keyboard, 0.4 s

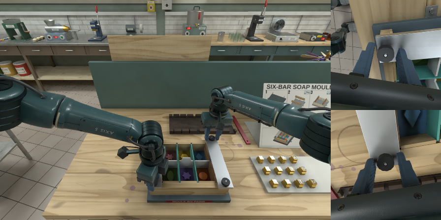R 199 498 488, 0 100 0, -100 0 -5, 36. L -38 499 291, 0 100 0, 34 0 94, 36. Base. Head 0 36. Camera 594, 0 59 81, 100 0 0

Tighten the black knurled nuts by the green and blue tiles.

R> e32 x36 L> e32 x36
